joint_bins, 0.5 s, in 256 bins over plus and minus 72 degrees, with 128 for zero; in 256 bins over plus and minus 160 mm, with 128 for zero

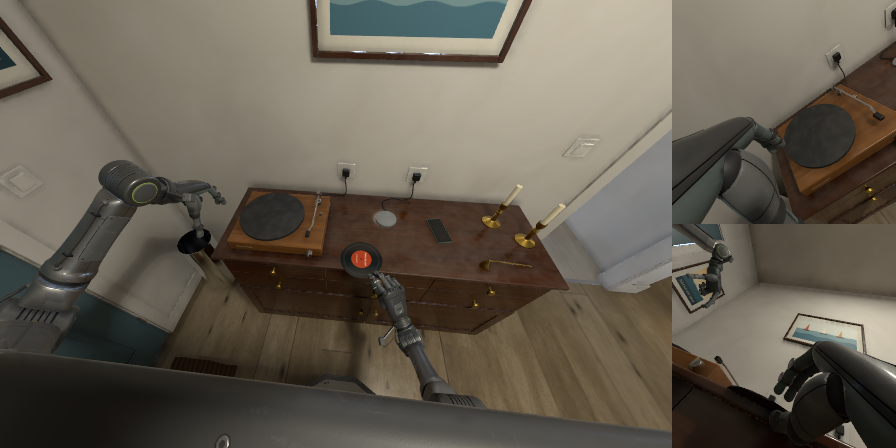R joints 5 -2 42 151 -73 -158, 550 -96 802, 83 52 -21, 18 11 98, 21, tips 18 38 148, 28 76 149, 7 76 149, -11 48 79, -25 46 71. L joints 14 52 122 45 -89 28, 565 446 1097, 0 0 -100, -100 0 0, 114, tips 18 13 147, 28 -124 148, 8 -124 149, -12 -47 79, -26 -46 71. Torso joints 886. Camera 131 10 1611, 65 6 -76, 10 -100 0

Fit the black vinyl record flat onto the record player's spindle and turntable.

132 128 123 129 127 126 27 128 130 127 128 126 128 128 126 128 127 128 128 128 129 127 128 128 128 128 128 128 255 128 128 128 128 128 128 128 128 128 128 128 128 128 128 128 128
